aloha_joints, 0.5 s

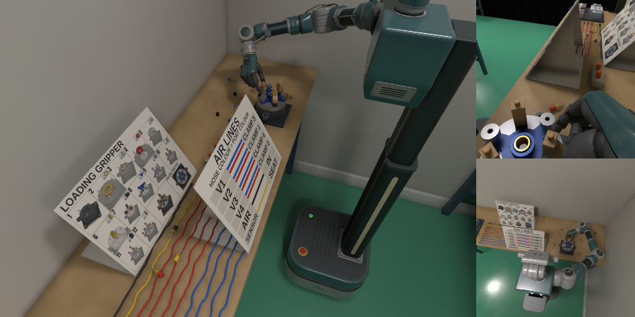R joints 56 45 -67 69 115 -90 -58, 467 -185 131, -53 4 -85, 7 100 0, 18, tips 15 24 125, 15 70 126, 7 43 71, -10 40 62, -22 40 55. Torso joints 814. Base. Camera 189 899 884, 23 -64 -73, -94 -33 0
[0.972, 0.778, -1.171, 1.201, 2.007, -1.570, -1.021, 0.19, 0.015, 0.024, 0.125, 0.015, 0.070, 0.126, 0.007, 0.043, 0.071, -0.010, 0.040, 0.062, -0.022, 0.040, 0.055, 0.814, 0.000, 0.000, 0.000]

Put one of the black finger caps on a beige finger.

[0.975, 0.783, -1.168, 1.212, 2.010, -1.573, -1.011, 0.19, 0.015, 0.024, 0.125, 0.015, 0.070, 0.126, 0.006, 0.043, 0.074, -0.010, 0.040, 0.065, -0.021, 0.039, 0.059, 0.814, 0.000, 0.000, 0.000]
